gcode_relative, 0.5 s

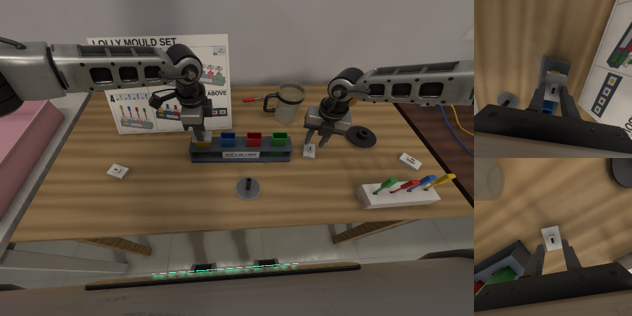R 462 -279 58, 0 -1 -100, -34 -94 1, 34. L 477 81 110, 0 0 -100, 100 -5 0, 28. Base. Head -4 57. Camera 110 -4 528, 54 -3 -84, -6 -100 0

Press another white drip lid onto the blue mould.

T1 G91 G1 X0.3 Y1.3 Z-22.0
T2 G91 G1 X-2.8 Y12.7 Z25.3 A0.0 B0.1 C-1.2 S33.9
